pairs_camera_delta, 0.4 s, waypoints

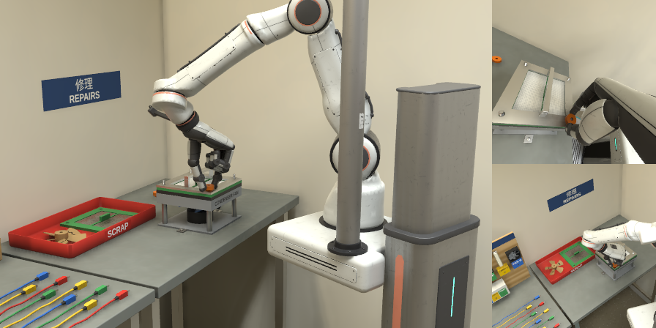R -105 54 1797, 0 97 23, 78 -14 61, 8, tips 19 46 176, 24 88 178, 9 64 89, -14 61 79, -31 60 72. Base. Camera 605, 0 -97 -23

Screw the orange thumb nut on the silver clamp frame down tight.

position x=-1 y=-1 z=+0 rotation rx=+0.0 ry=+0.0 rz=-0.1 grip=-8 thumb thumb_x=+2 thumb_y=+5 thumb_z=-1 index index_x=+0 index_y=-4 index_z=-1 middle middle_x=+0 middle_y=-1 middle_z=+1 ring ring_x=+0 ring_y=+0 ring_z=-1 little little_x=+1 little_y=+0 little_z=+0 | base forward=+0 left=+0 turn_left=+0.0
